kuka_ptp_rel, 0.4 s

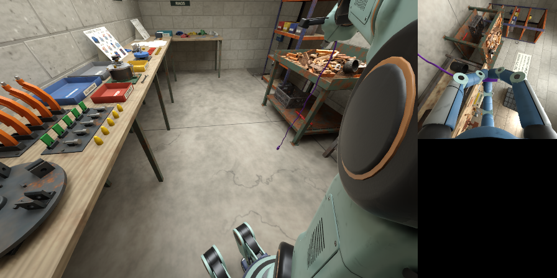R joints 60 -11 88 1 27 33, 355 -464 1205, 42 -83 -37, -17 -47 87, 8, tips 0 -5 145, 7 4 143, -19 12 146. Torso joints 19. Base. Camera 93 167 1268, 62 -38 -69, -52 -85 0

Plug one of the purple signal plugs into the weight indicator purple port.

PTP_REL {A1 4.30, A2 -2.11, A3 -3.23, A4 0.12, A5 5.09, A6 -0.01}
GRIP(0.0)
